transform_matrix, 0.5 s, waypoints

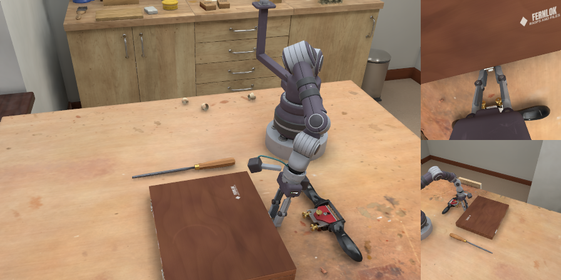R 164 278 24, 24 0 -97, 2 -100 0, 17. Camera 439 854 648, -18 -81 -56, -98 22 0
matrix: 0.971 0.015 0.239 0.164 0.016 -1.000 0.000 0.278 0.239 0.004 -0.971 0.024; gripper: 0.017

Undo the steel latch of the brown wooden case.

matrix: 0.969 0.016 -0.246 0.164 0.014 -1.000 -0.008 0.277 -0.246 0.005 -0.969 0.031; gripper: 0.027
